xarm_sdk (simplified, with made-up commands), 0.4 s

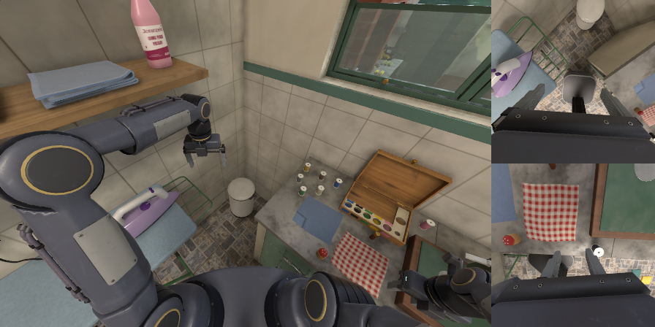R 86 -460 138, 10 -6 -99, -60 -80 -1, 47. L 480 122 294, 0 0 -100, 0 -100 0, 110. Base. Camera 51 -4 740, 69 -3 -73, -4 -100 0
right.set_servo_cartesian([86.3, -460.4, 138.2, -179.4, -6.7, -37.0])
right.set_gripper_position(366)
left.set_servo_cartesian([480.3, 122.1, 293.9, -180.0, 0.1, 0.0])
left.set_gripper_position(850)
base.move(0.0, 0.0, 0.0)

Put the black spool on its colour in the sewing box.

right.set_servo_cartesian([25.0, -493.7, 99.0, -179.8, -8.0, -44.5])
left.set_servo_cartesian([480.1, 122.1, 294.0, -180.0, 0.1, 0.0])
